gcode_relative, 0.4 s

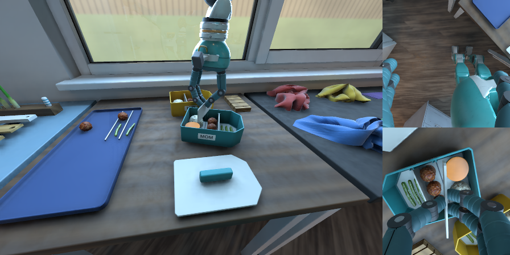R 378 -335 112, 5 2 -100, 94 33 5, 0, tips 0 -8 145, 12 7 146, -12 7 146. L 298 239 425, 0 0 -100, 0 -100 0, 126, tips 0 75 145, 12 -74 147, -12 -74 147. Base. Head -46 36. Camera 169 -63 265, 57 -58 -58, -72 -70 0

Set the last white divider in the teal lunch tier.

T1 G91 G1 X-0.4 Y1.0 Z-6.2 A0.1 B-0.4 C0.6 S0.0
